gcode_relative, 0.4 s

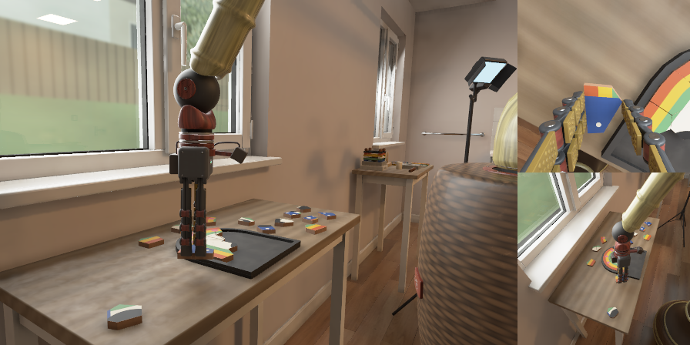R 593 4 74, 1 1 -100, 32 -95 0, 44. Camera 296 576 289, 29 -95 -13, -96 -30 2

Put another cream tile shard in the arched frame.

G91 G1 X-51.9 Y-56.2 Z-12.2 A-0.2 B-0.1 C-24.7 S38.8
